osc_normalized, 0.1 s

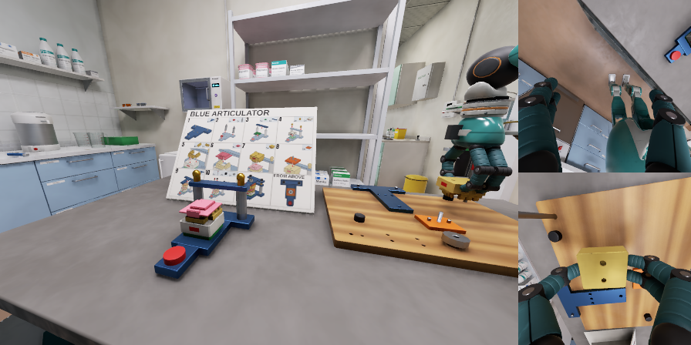R 345 -601 80, 0 0 -100, -72 69 0, 56, tips 0 -38 137, 12 34 136, -12 34 135. L 398 227 232, 0 0 -100, 0 -100 0, 126, tips 0 75 145, 12 -74 147, -12 -74 147. Base. Head -24 14. Camera 192 -38 205, 88 -39 -25, -41 -91 0

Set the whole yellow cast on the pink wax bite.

[0.037, 0.132, 0.021, -0.001, 0.000, 0.101, 0.36, 0.000, 0.000, 0.000, 0.000, 0.000, 0.000, 0.000, 0.000, 0.000, 0.000, 0.000, 0.000, 0.000, 0.000, 0.000, -1.00, 0.000, 0.000, 0.000, 0.000, 0.000, 0.000, 0.000, 0.000, 0.000, 0.000, 0.000, 0.000, 0.000, 0.000]
